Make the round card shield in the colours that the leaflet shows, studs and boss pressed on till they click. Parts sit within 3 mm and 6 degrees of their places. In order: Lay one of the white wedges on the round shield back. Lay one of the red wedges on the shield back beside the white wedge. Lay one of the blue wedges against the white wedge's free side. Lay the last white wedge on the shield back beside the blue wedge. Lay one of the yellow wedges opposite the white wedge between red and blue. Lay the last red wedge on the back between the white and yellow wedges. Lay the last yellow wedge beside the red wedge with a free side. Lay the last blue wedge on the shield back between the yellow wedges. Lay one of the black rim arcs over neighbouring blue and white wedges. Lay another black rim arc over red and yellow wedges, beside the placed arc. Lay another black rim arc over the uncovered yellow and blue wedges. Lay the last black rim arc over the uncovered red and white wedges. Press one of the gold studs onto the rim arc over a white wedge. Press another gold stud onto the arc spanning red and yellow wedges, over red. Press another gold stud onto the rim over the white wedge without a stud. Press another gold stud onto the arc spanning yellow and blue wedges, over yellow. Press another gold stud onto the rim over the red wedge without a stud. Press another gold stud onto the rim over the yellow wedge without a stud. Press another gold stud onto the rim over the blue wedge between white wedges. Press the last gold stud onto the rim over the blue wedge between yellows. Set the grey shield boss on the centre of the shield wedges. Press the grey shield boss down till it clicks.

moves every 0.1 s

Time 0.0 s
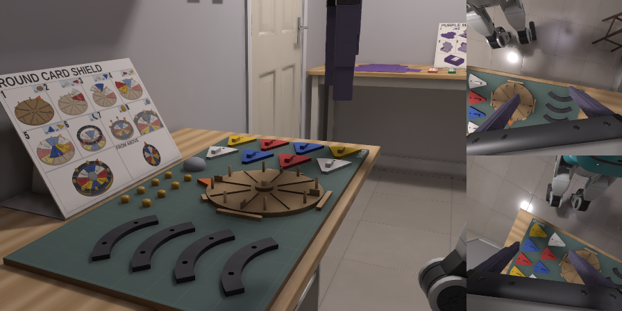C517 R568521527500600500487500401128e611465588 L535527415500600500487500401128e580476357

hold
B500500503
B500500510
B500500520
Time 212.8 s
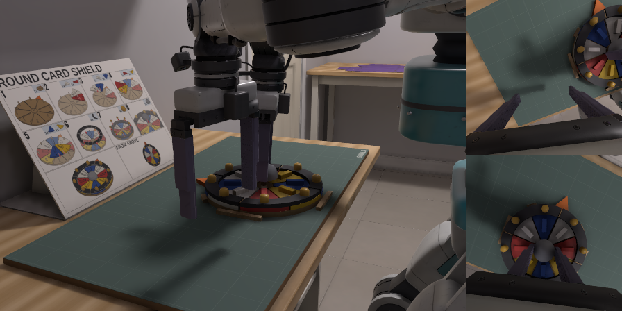C517 R512578469495600501518500598053e550487531 L492567411500600500565500576128e513496339

R500505500
R500505500
R500505500
R500505500
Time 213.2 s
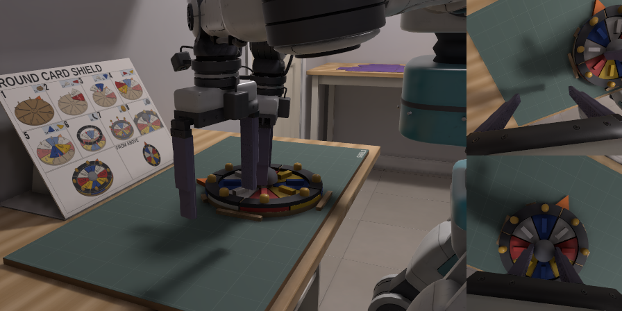C517 R512580469495600501518500598053e550488531 L492567411500600500565500576128e513496339

R500504500
R500504500
R500504500
R500502500
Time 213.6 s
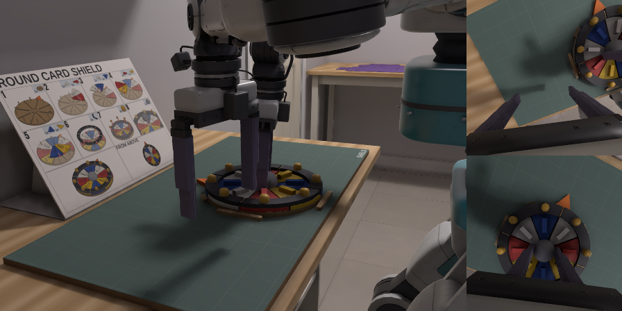C517 R512582469495600501518500598053e550489530 L492567411500600500565500576128e513496339

hold
hold
R500501500500500500509
hold
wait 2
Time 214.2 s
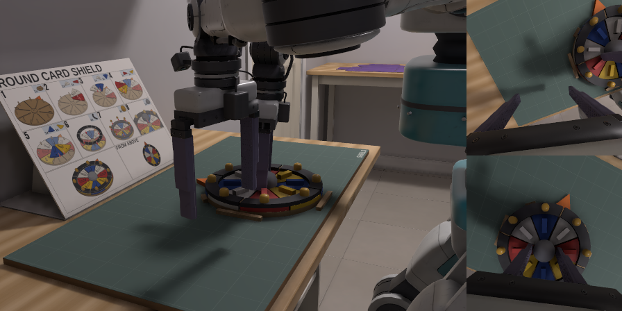C517 R512582469495600501518500598062e550489530 L492567411500600500565500576128e513496339

hold
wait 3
R500495500
R500490500
R500488500
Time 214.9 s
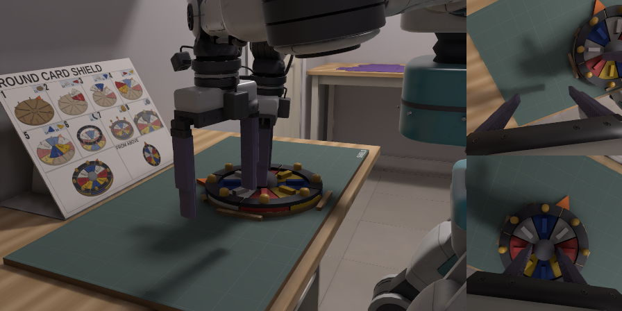C517 R512579469495600501518500598062e550488531 L492567411500600500565500576128e513496339

R500489500
R500489500
R500490500500499500460
R501494500500499500460
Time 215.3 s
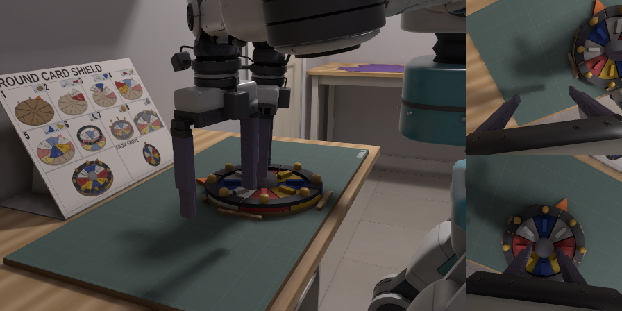C517 R512574469494600501517500599062e550486531 L492567411500600500565500576128e513496339

R502498500500499500460
hold
R500500500500500500460
R500500500500500500474
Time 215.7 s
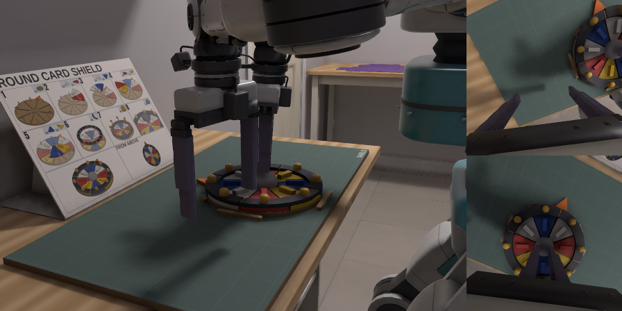C517 R512574469494600501516500599022e550485532 L492567411500600500565500576128e513496339

hold
hold
hold
hold
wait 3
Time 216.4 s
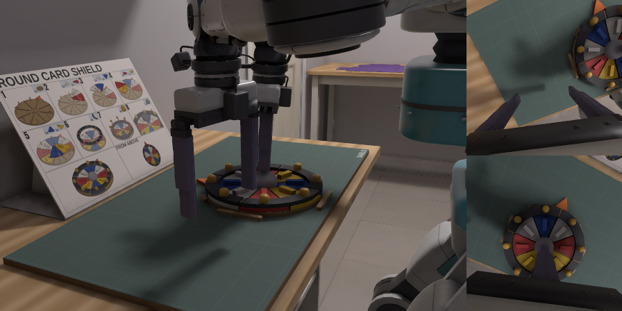C517 R512574469494600501516500599000e550485532 L492567411500600500565500576128e513496339

hold
R500502500
R500503500
R500504500
R500505500
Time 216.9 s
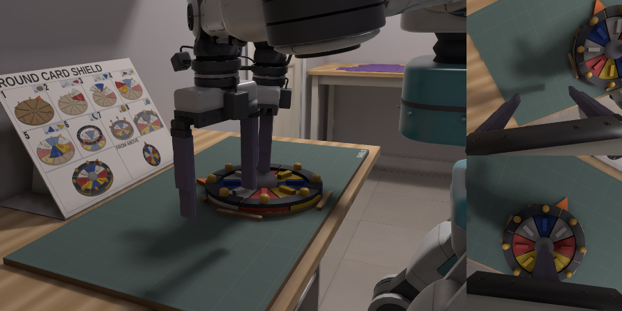C517 R512575469494600501516500599000e550486531 L492567411500600500565500576128e513496339

hold
R500500500
hold
hold
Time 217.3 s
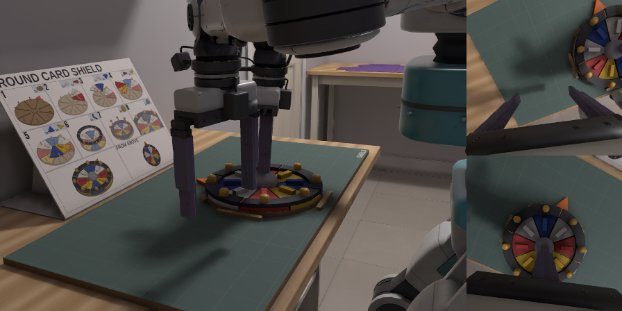C517 R512575469495600501516500599000e550486531 L492567411500600500565500576128e513496339

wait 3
R500501500
R500504500
R500507500
R500509500
hold
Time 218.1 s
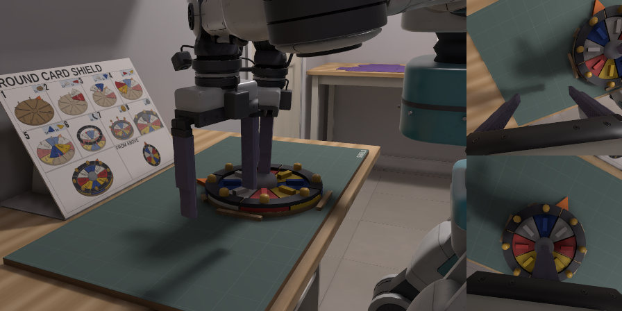C517 R512576469494600501516500599000e550486531 L492567411500600500565500576128e513496339

hold
R500509500
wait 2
R499496500
R500489501
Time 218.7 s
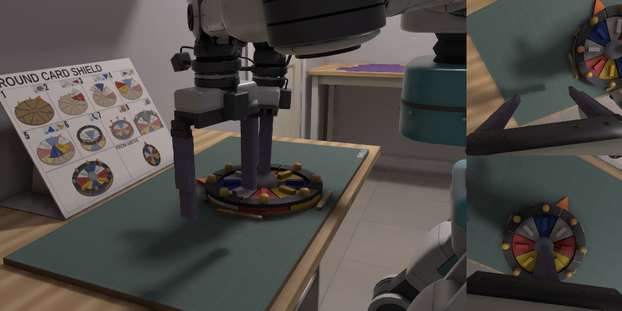C517 R512574469495600501516500599000e550486531 L492567411501600500565500576128e513496339

R501479504
R505472510500500500540
R510469523500500499540
R516471534500500499540
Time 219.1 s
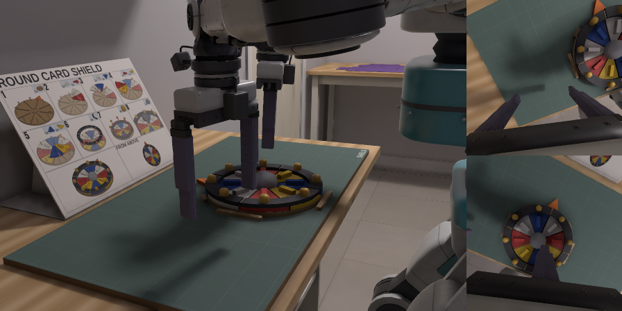C517 R516563476495600501516500599008e554480538 L492567411500600500565500576128e513496339

R520476541500500499540
R521482545500500499540
R521487547500500498540
R522490547500500498540
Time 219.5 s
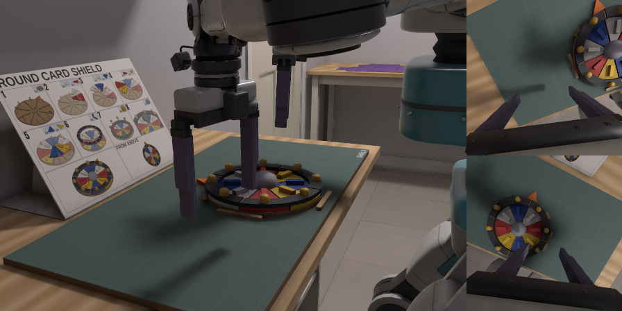C517 R525555496496600500516500599090e568475555 L492567411500600500565500576128e513496339

R522493547500500498540
R522495547500500498529e541496530
R522497548
R523499547501500498500
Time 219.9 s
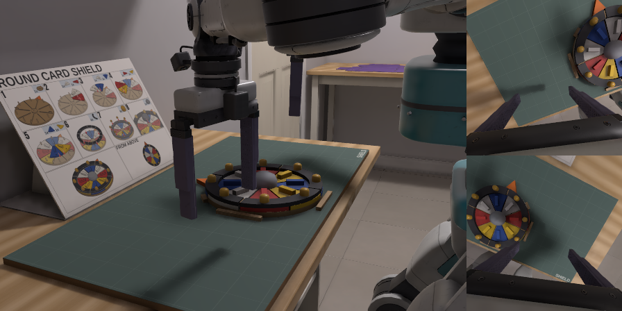C517 R536553517498600500516501599128e587474569 L492567411501600500565500576128e513496339

R522502545
R519504542500500498500
R516506536
R513508527
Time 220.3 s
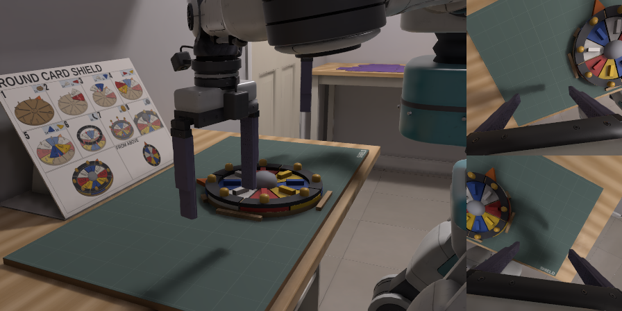C517 R544555534500600499516501599128e604477576 L492567411500600500565500576128e513496339

R508508517
R504507509
R502505504
hold
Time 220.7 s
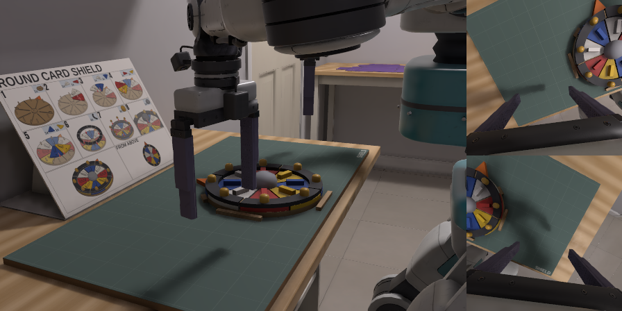C517 R546558537500600500516500599128e609479577 L492567411500600500565500576128e513496339

hold
hold
hold
hold
